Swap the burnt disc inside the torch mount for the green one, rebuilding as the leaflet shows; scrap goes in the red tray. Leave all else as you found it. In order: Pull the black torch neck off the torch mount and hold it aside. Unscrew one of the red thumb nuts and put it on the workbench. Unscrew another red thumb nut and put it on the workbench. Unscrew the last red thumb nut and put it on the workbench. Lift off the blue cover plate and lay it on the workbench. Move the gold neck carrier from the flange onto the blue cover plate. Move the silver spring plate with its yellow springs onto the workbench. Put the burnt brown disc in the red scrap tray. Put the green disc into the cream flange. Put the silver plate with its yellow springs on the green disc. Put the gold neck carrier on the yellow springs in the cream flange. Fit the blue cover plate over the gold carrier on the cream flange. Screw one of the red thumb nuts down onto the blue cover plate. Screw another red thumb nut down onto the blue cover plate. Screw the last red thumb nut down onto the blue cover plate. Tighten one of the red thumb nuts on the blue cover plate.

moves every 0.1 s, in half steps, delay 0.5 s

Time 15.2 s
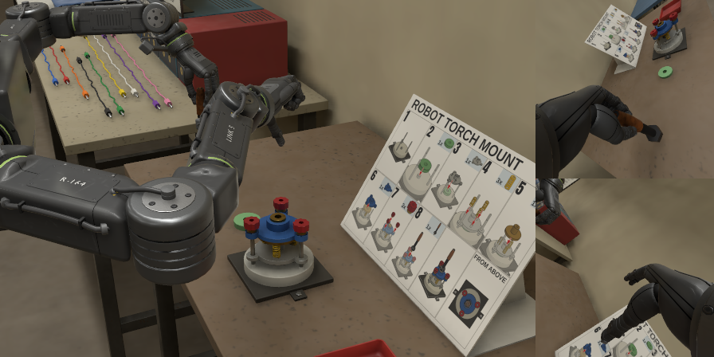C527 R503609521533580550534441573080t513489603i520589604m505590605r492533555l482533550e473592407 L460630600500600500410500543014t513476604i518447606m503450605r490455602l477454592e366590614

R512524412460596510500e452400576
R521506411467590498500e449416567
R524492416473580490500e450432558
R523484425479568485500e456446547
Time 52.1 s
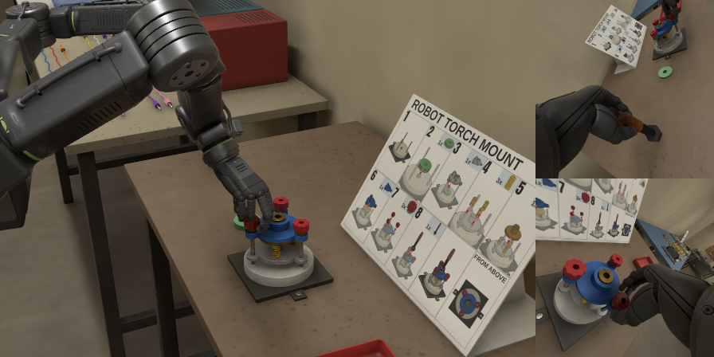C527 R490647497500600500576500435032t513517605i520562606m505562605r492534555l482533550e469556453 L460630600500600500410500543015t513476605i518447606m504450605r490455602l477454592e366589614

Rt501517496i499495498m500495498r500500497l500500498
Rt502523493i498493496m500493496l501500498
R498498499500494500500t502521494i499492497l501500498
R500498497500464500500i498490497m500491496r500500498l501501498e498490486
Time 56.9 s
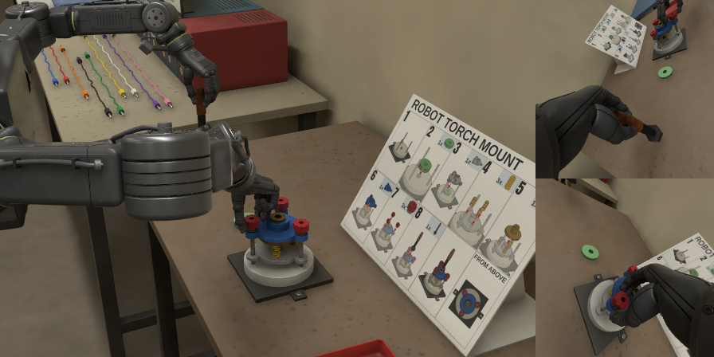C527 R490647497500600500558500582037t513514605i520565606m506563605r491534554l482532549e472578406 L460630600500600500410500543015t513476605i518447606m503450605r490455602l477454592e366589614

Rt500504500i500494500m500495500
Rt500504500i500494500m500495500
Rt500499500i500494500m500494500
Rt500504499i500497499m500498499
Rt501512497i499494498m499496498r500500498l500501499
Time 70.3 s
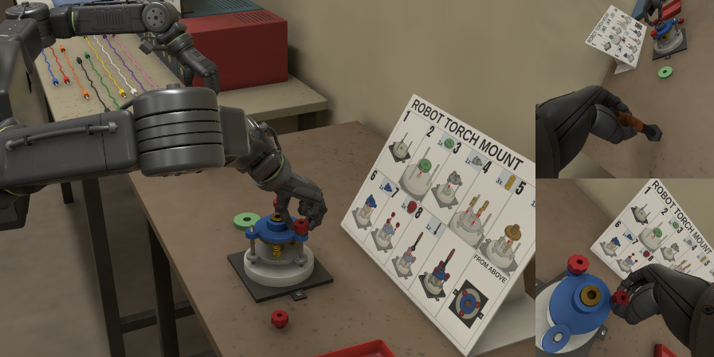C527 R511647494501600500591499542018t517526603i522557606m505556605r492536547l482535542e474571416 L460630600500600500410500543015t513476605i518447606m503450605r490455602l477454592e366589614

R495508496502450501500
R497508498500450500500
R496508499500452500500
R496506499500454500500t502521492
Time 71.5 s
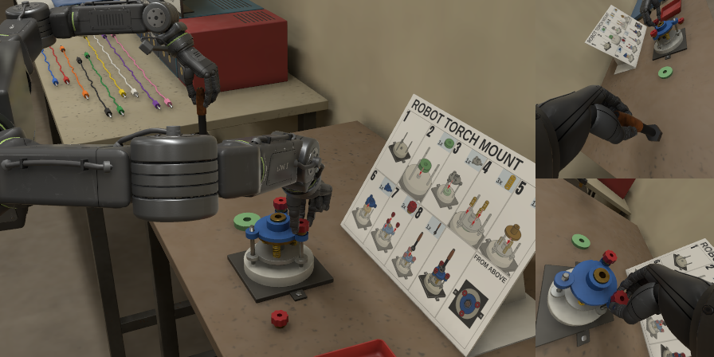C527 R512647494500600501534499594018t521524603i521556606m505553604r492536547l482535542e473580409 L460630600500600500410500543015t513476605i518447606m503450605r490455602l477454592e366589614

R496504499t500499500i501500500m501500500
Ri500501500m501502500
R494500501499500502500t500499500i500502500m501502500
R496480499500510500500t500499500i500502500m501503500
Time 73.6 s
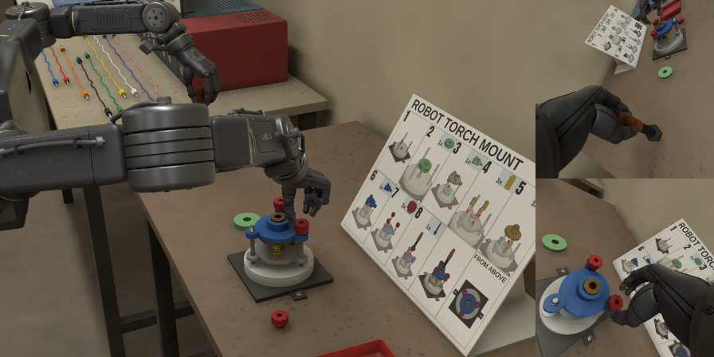C527 R512643494499600499567501575034t513516604i520564605m505563605r492534555l482533550e472572410 L460629600500600500410500543015t513476605i518447606m503450605r490455602l477454592e366589614

R496512499498602499500e499462616
R497512498498586499500e491460610
R497506498498556499500e490472577
hold
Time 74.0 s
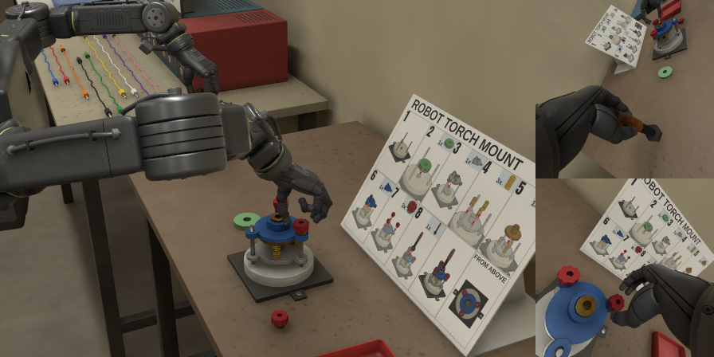C527 R512644494499600500599501516036t512515604i520564605m505564605r492534556l482532550e475572418 L460630600500600500410500543015t513476605i518447606m503450605r490455602l477454592e366589614

hold
hold
hold
R498502499t501503500i500498500m500498500
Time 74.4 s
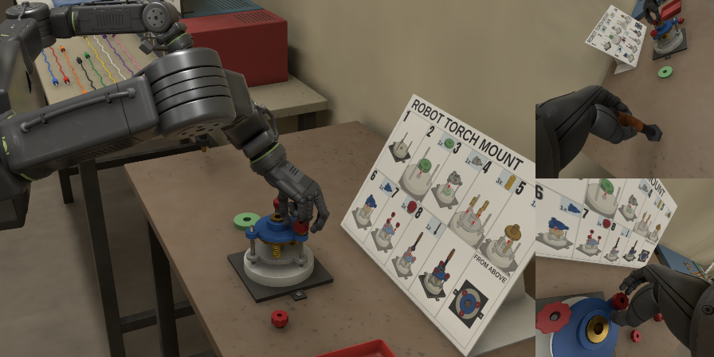C527 R512647494500600501593501462037t512515605i520564605m505564605r492534556l482533550e475567437 L460630600500600500410500543015t513476605i518447606m503450605r490455602l477454592e366589614

R498506499t501505500i500495500m500496500e498498513
Rt501505500m500496500
Rt500505500i500495500m500496500
Rt500504500i500495500m500496500
Rt500499500m500496500
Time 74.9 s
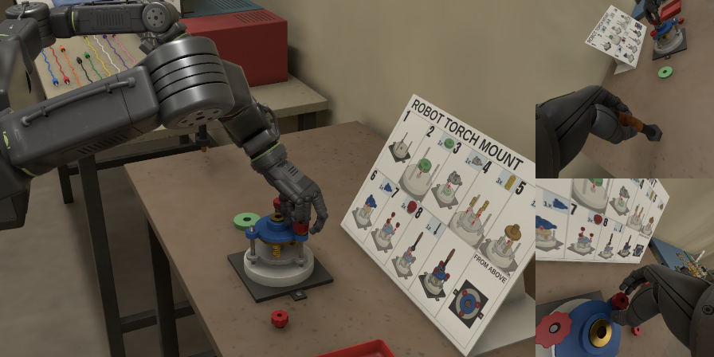C527 R512647494500600500587500452036t512516605i520564605m505564605r492534556l482533550e474565441 L460629600500600500410500543015t513476605i518447606m503450605r490455602l477454592e366589614

Ri500495500m500496500
Rt501508498i499498499m500498499r500500499
Rt502522493i499493497m500494497r500500497l500500498
Rt503532487i498488495m499488495
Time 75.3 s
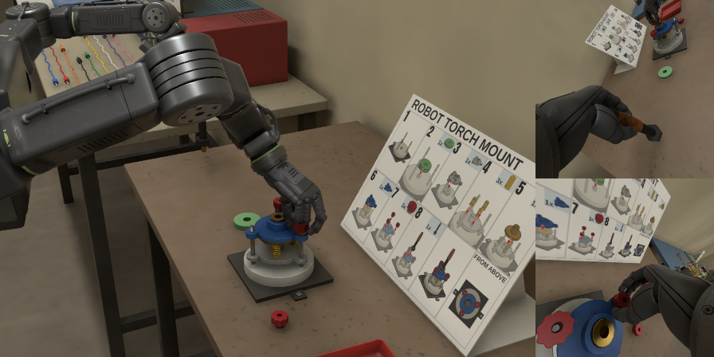C527 R512648495500600500588500452026t513521605i520559605m505560605r492534556l482533550e474564443 L460630600500600500410500543015t513476605i518447606m503450605r490455602l477454592e366589614

Rt503532486i498486495m499487494l501500498
Rt503530487i498485495m499486494r500500498l501501498
Rr500500498
Rr500500498l500500498
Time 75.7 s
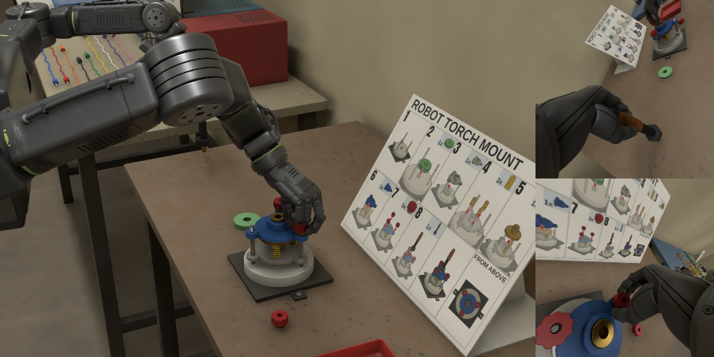C527 R512648494500600500588500452024t513520605i520555606m505557605r492534556l482533550e474564443 L460630600500600500410500543015t513476605i518447606m503450605r490455602l477454592e366589614

Rm500487495r500500498l500500498
hold
Rr500500498l500500498
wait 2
R497498498r500501498l500501499
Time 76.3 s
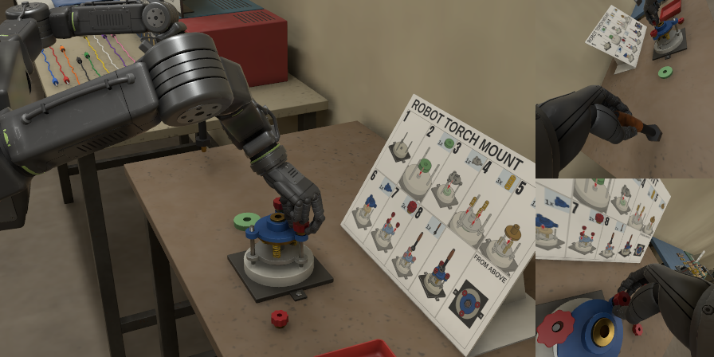C527 R512648495500600500588500452019t513524604i520555605m504556604r492534551l482534546e474564443 L460630600500600500410500543015t513476605i518447606m503450605r490455602l477454592e366589614

R493498500500498500500
R489498502500484500500
R486498502500468500500
R486498499500458500500t502528488m500485494r499501499
R486498499500454500500
R487498498500452503500t501526489i497481494m500483493
R488498496500452503500e505514449 Lt502485495
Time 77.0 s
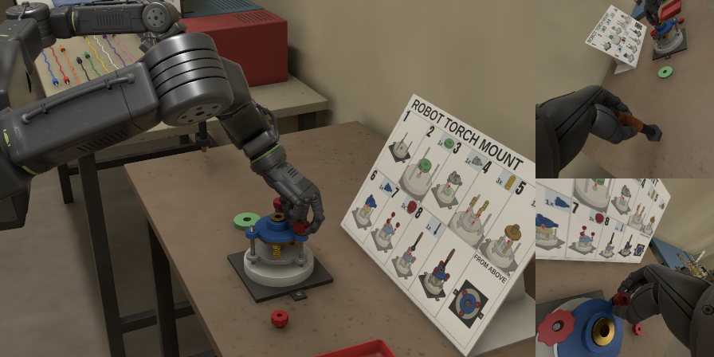C527 R511648495500600500588500452019t513524604i521556605m505557605r492535548l482535543e474564443 L460630600500600500410500543015t513476605i518447606m503450605r490455602l477454592e366589614

R489498495502452501500e509532437
R489498495502452501500e507536436
R489498495502452501500e505540436
R490498493500452500500t503523490i496479493m500481492r500501500e501534444
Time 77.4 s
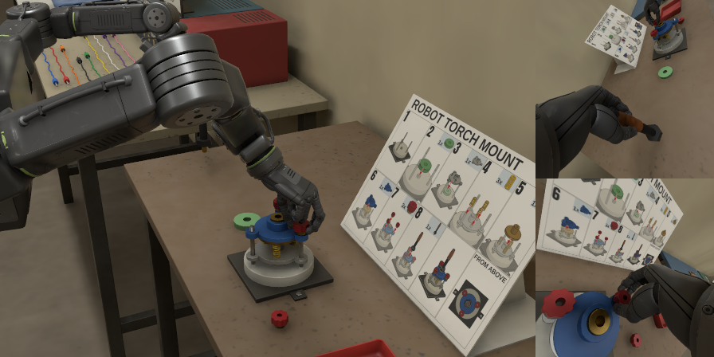C527 R511648495501600499597499475019t513527603i521558605m504559605r491535547l482535543e474563438 L460630600500600500410500543015t513476605i518447606m503450605r490455602l477454592e366589614

R490498493500452500500e498524449
R493498492500452500500e495512459
R493500492500452503500e493504465
R492498491500452503500e493512462
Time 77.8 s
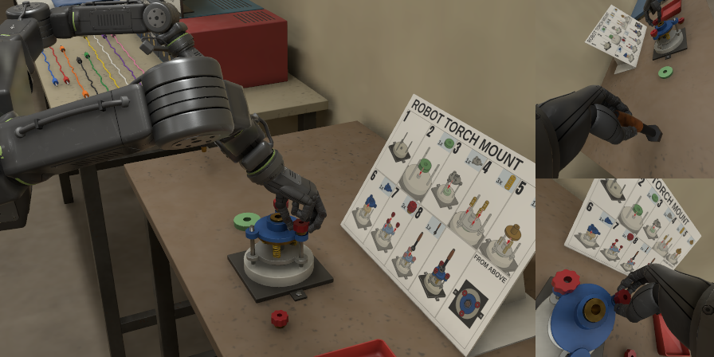C527 R510648494500600500600500504019t512528604i522558606m505560605r491535547l482535543e475566428 L460630600500600500410500543015t513476605i518447606m503450605r490455602l477454592e365589614

R492498491502452501500e494520461
R494500491502452501500e493516465
R494500491500452500500e495510476
R496498492500452500500e495512479
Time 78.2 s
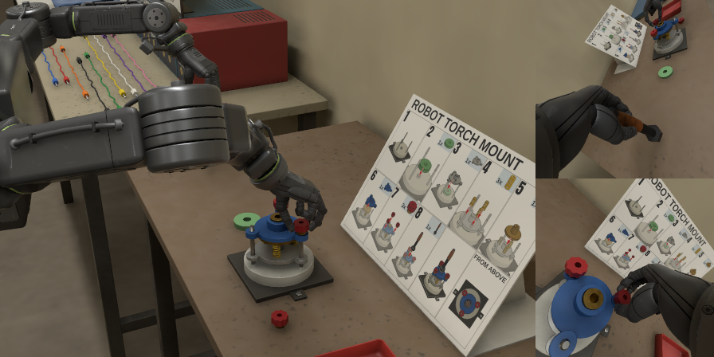C527 R511648494501600499595499532019t512527604i523558606m505560605r491536547l482535543e474571419 L460630600500600500410500543015t513476605i518447606m503450605r490455602l477454592e365589614

R498498493500452500500t504524489i495479492e497516480
R499500494500452503500
R499500494500452500500
R501500496500452500500
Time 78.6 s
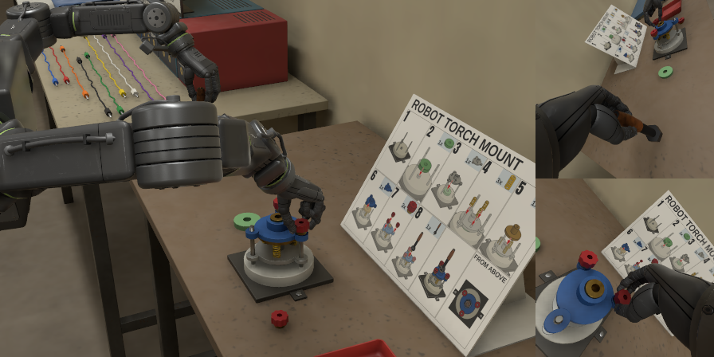C527 R511648494500600500581500559019t512527604i523557606m505560605r491536547l482535543e473573413 L460630600500600500410500543015t513476605i518447606m503450605r490455602l477454592e365589614

R501498496500454500500
R501498498500456500500t505525489i495481493
R500498497502468501500
Rt505527488
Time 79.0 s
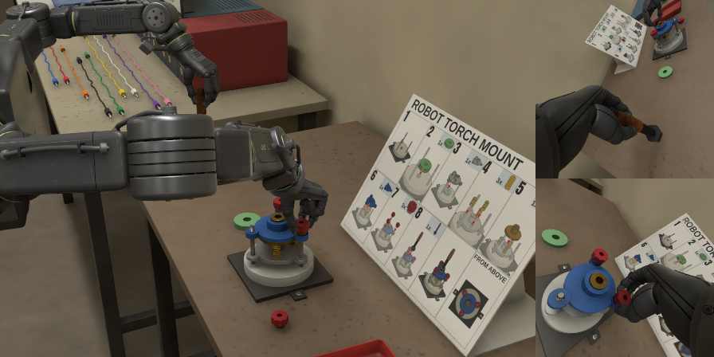C527 R511648494500600500564500577019t512527604i523557605m505560605r491536547l482535543e472575409 L460630600500600500410500543015t513476605i518447606m503450605r490455602l477454592e365589614

hold
hold
hold
R500498497t501515495i498490497m500492497
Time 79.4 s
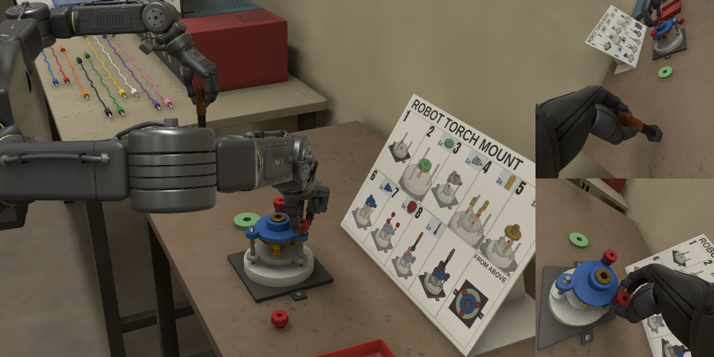C527 R511648494500600500537500593019t513525604i521556605m505558605r491536547l482535543e473578409 L460630600500600500410500543015t513476605i518447606m503450605r490455602l477454592e366589614

R498496499t500501500i500499500m500499500
R500496500498500499500t500499500i500501500m500501500
R500492500498502499500t500499500i500502500m500502500
R500478500500512500500t500499500i500502500m500502500
R500464500500522500500t500499500i500503500m500503500
R498468499500528500500t500491499i500508500m500508500r500498502l500500502
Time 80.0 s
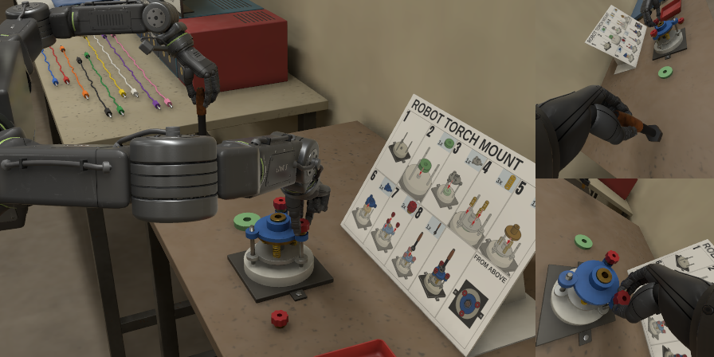C527 R512648494500600500533500595019t514525604i521556605m505557605r491536547l482535543e473580408 L460630600500600500410500543015t513476605i518447606m503450605r490455602l477454592e366589614

R498482499500528500500t499489499i499507500r500498503l500499503
R497494498500520500500t499492500m500504500r500499505l500498505
R498498499t499497500r500499504
Rr500500502l500500502e499492504
